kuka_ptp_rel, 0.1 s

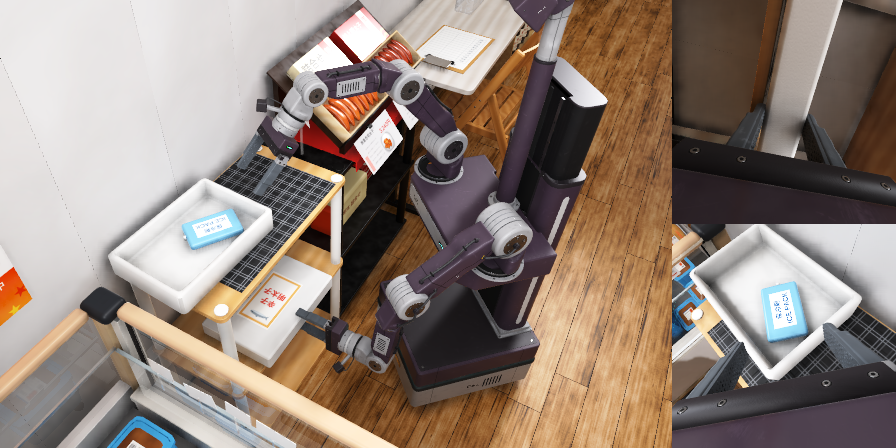R joints -11 29 58 0 54 -1, 632 -71 926, 63 13 -77, 21 -98 0, 100. L joints 6 115 59 128 86 -85, 547 34 445, 70 -71 -1, 1 0 100, 49. Torso joints 377. Camera 726 1030 1855, -19 -68 -71, -96 26 1

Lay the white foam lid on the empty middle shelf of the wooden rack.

L: PTP_REL {A1 -0.02, A2 -0.02, A3 0.19, A4 0.03, A5 0.03, A6 -0.10}
L: GRIP(89.0)
